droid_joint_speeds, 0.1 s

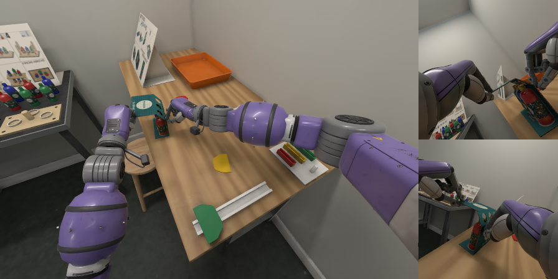R joints 93 31 -85 83 5 -9 85, 647 41 878, 30 58 -75, 74 35 57, 0, tips 15 42 123, 18 54 125, 6 44 68, -10 41 60. L joints 37 7 -8 109 -8 -22 13, 632 152 928, 84 -4 -53, -53 7 -84, 0, tips 13 -35 125, 17 -50 125, 6 -44 63, -10 -43 56. Torso joints 388. Base. Head -11 48. Camera 177 -16 1265, 65 -13 -74, -20 -98 0

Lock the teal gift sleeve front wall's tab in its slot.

[0.00, 0.00, 0.00, 0.00, 0.00, 0.00, 0.00, 1.00, 0.000, 0.000, 0.000, 0.000, 0.000, 0.000, 0.000, 0.000, 0.000, 0.000, 0.000, 0.000, -0.11, -0.59, 0.34, -0.15, -0.20, 0.27, 0.15, 1.00, 0.000, 0.000, 0.000, 0.000, 0.000, 0.000, 0.000, 0.000, 0.000, 0.000, 0.000, 0.000, 0.000, 0.000, 0.000, 0.00, 0.00, 0.00]
